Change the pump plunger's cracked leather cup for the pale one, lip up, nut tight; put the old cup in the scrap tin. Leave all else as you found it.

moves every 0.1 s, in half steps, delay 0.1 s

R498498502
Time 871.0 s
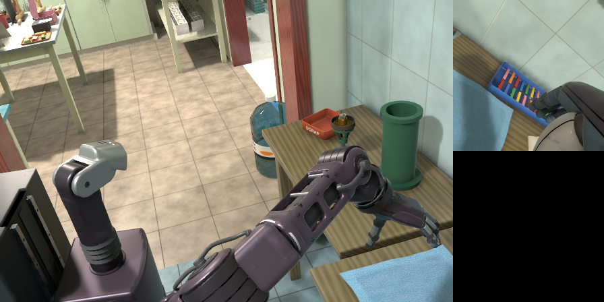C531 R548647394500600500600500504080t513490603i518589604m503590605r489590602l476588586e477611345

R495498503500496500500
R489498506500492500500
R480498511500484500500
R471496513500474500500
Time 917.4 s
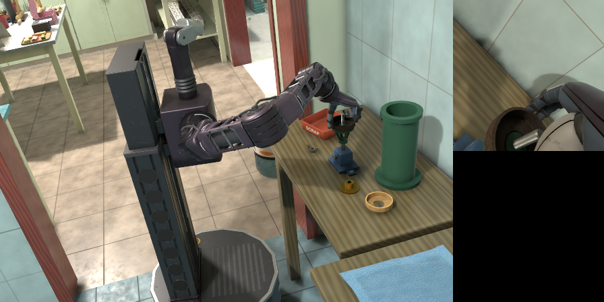C531 R557674546500600500595500530068t513497605i520578606m505578605r492534555l482533550e498631482

Rm500493500r500500497l501500498
Ri499493501m500493500l501500498
Rm500493500r500500498l501500498
Rr499500498l500500498
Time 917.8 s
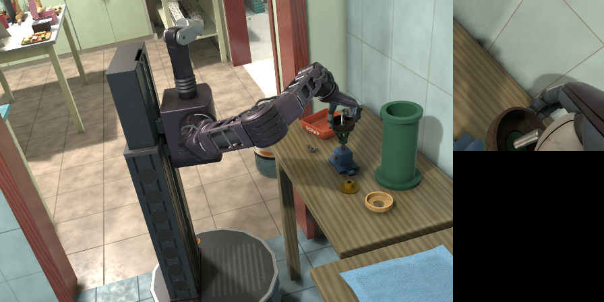C531 R557674546500600500595500530064t513500605i520577605m505577605r492534552l483533548e498631482

hold
Ri500494500r500500498l500500498
hold
R498492502r500501498l500501498
R498478502
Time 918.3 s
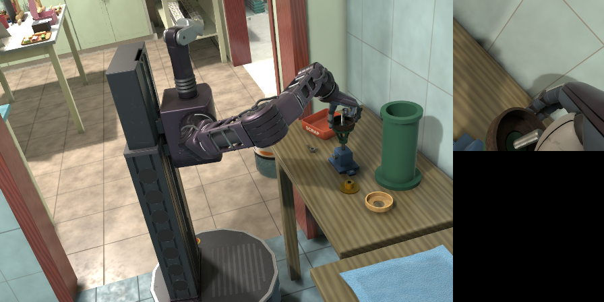C531 R557673546500600500595500530063t512500605i520576606m505576605r492534550l482533545e498631482

R498454502
R497428504r500501498l500501499
R499424526500504500500
R499444565500510500500e515452555
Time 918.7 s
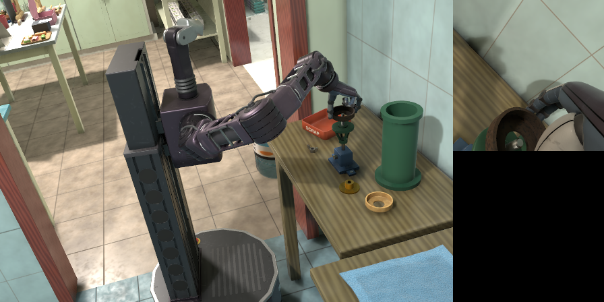C531 R557663546500600500595500530063t512500605i520576605m505576605r492535548l482534543e497629483

R499476599500514500500e529450578
R496506613500516500500e535460589
R497532609500518498500e539476590
R498554603500518498500e539488590
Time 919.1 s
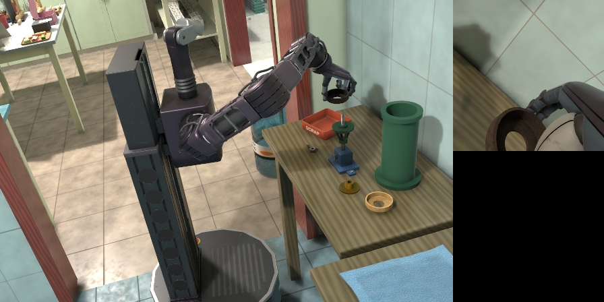C531 R557660565500600500598500520063t512500605i520576605m505576605r492535547l482535543e502620497

R499564599500516500500e540496594
R497568599500516500500
R497566595500516500500
R496566593500516498500
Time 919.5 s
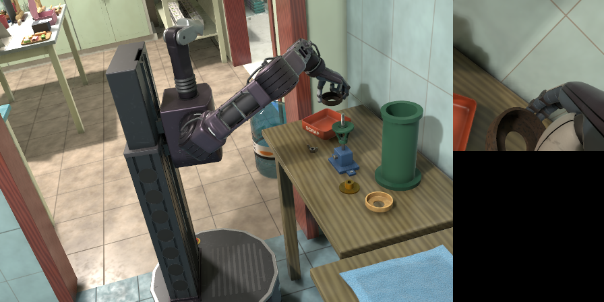C531 R557673585500600499600500509063t512500605i520576605m505576605r492535547l482535543e510618516

R497560585500514498500
R497552575500512500500
R498544559500510500500e510520569
R498540544502508498500e507518554
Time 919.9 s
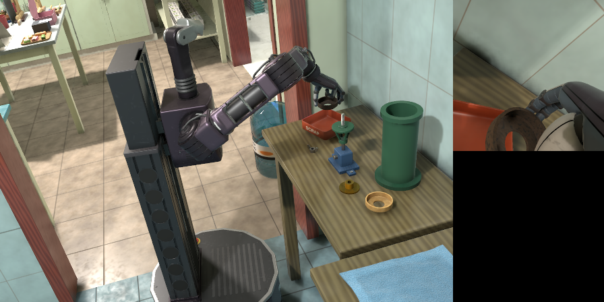C531 R556684601500600499600500499063t512500605i520576605m505576605r492535547l482535543e515623535

R497534530502506498500
R497528516
R497520506
hold
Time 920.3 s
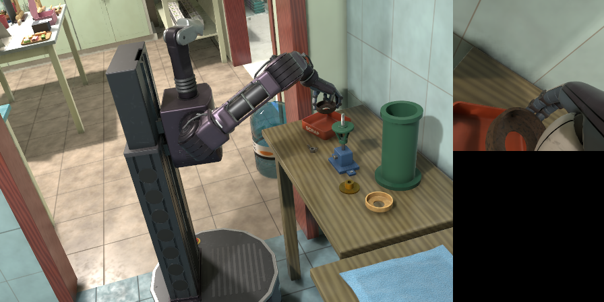C531 R556691606500600500600500495063t512500605i520576605m505576605r492535547l482535543e516627543

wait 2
R500498500
hold
R500502500500502500500
R500508500500508500500
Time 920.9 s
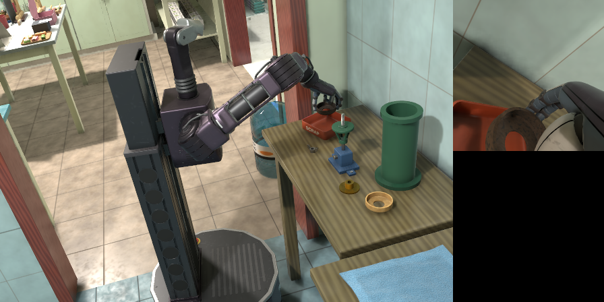C531 R556692606500600500600500495063t512500605i520576605m505576605r492535547l482535543e517627544

R500518500498512500500e511522508
R500530500498516500500e519538507
R502540500500514500500e522548504
R500546500e522552500
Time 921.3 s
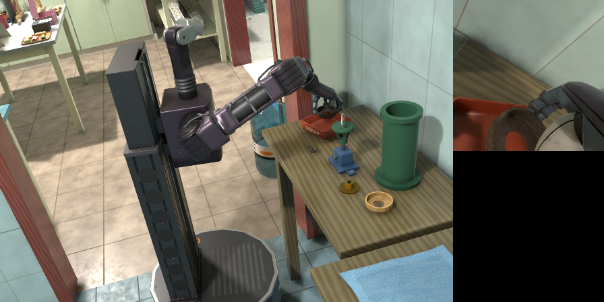C531 R556696606500600499599500487063t512500605i520576605m505576605r492535547l482535543e519631545

R498546500e521552496
R498542500e519550493
R500534502e515542497
R500524502
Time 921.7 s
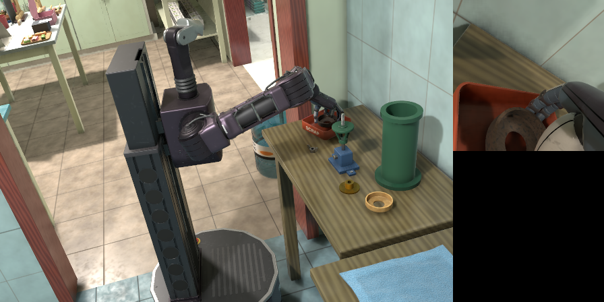C531 R557705606500600500599500485063t512500605i520576605m505576605r492535547l482535543e523641544

R498516502
hold
hold
hold
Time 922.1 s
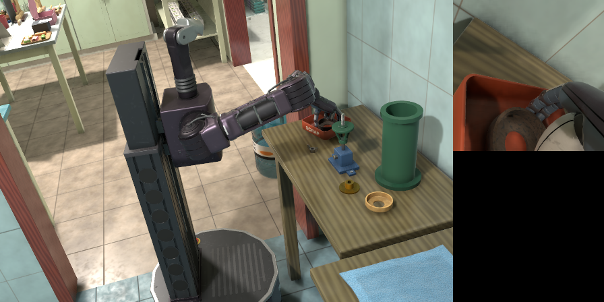C531 R557708606500600500599500485063t512500605i520576605m505576605r492535547l482535543e524645544

R498498500t501508501i500496501m500496500r500501500
R498496500t500503500i500499500m500498500
Rt500499500i500501500m500501500r500499500
Rt500497500i500503500m500503500r500499500
Rt500496500i500505500m500505500
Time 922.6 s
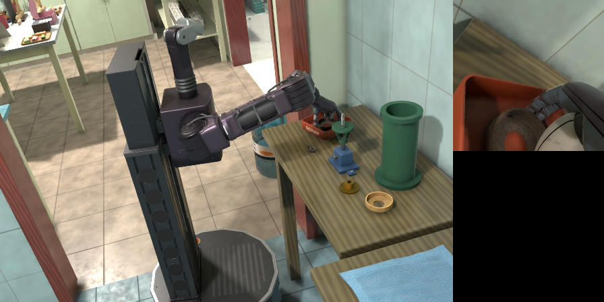C531 R556708606500600500599500485066t513498605i520578606m505577605r492535547l482535543e524645544

Rt500491499i500508500m500511500r500500503l500500501
Rt500494499m500509500r500499503l500498504
Rt500497499i500505499r500499506l500499504
Rl500499502
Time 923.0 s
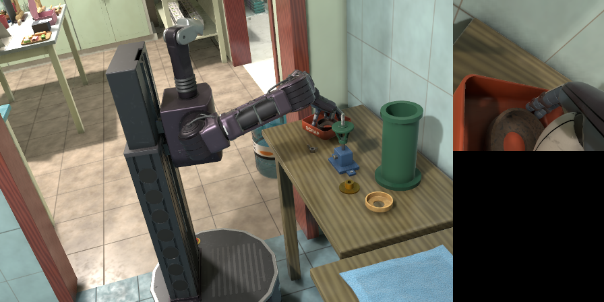C531 R556708606500600500599500485080t513491604i520586605m505588606r492534550l482534545e524645544

R500492502l500500501
R500478502r500500503l501499503
R498454498r500500502l500500501e489464494
R499430492l501500503e479436494
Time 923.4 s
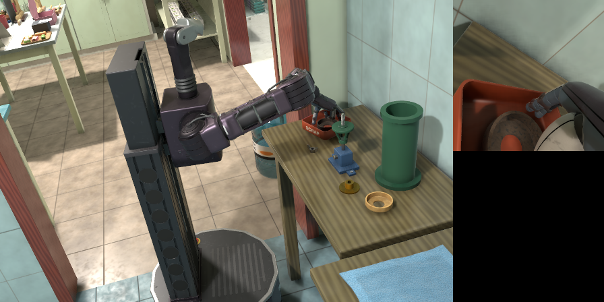C531 R557705606500600500599500485080t512491604i520586605m505588606r492534555l482533548e524644544

R501418474500494500500e470416476
R504418444500484500500l500500501e463410443
R507426416500476500500e465428409
R509432404500474500500
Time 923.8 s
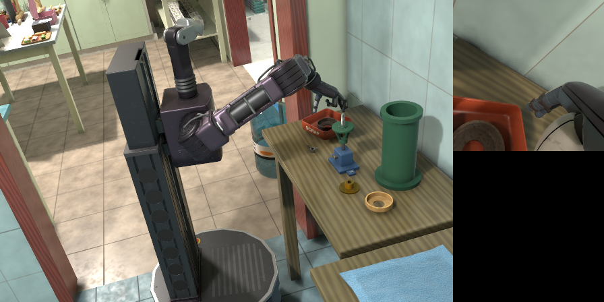C531 R557690598500600500600500492080t512491604i520586605m505588605r492534555l482533550e518629539

R510436400500474500500
R509438402500474500500
R511438402500474500500
R511436402498474500500e459500399
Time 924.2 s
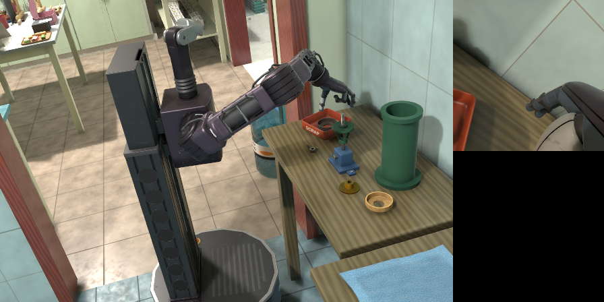C531 R560677579501600500599499510080t512491604i520586605m505588605r492534555l482533550e513623515

R509436402498474502500e457504409
R509436402498474502500e458510417
R509438402500474500500e461516424
R509438402500474500500
